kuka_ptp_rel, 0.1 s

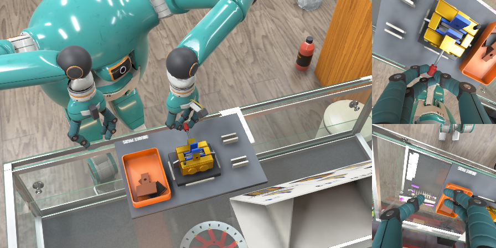R joints 154 76 -99 116 -60 89 153, 415 -172 148, 12 -4 -99, -7 100 -5, 36, tips 0 -27 146, 12 26 147, -12 26 146. L joints 141 52 -93 96 -59 86 -13, 468 50 94, -1 0 -100, 12 -99 0, 0, tips 0 7 143, 12 -17 147, -12 1 142. Torso joints 408. Camera 1065 -326 1054, -50 32 -81, 55 83 -1

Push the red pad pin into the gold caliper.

L: PTP_REL {A1 -0.06, A2 -0.10, A3 0.00, A4 -0.16, A5 -0.05, A6 -0.01, A7 -0.06}
